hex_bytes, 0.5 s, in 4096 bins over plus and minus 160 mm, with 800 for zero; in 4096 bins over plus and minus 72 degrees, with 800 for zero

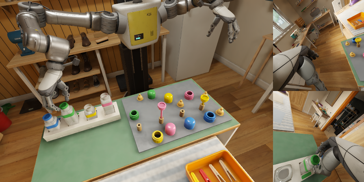R -365 408 413, 0 100 0, -47 0 -88, 39, tips 14 22 134, 26 79 135, 7 77 136, -11 46 61. L 412 317 738, 0 100 0, -67 0 74, 104, tips 9 10 133, 25 -112 135, 7 -113 135, -11 -113 131. Base. Camera 1413, -6 66 74, 100 9 0

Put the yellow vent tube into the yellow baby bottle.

BDC58071A80480374186E8008008008007FF8008008107FF8017F385B8017FC802800800800000800800800800800800800800800800800800800800800
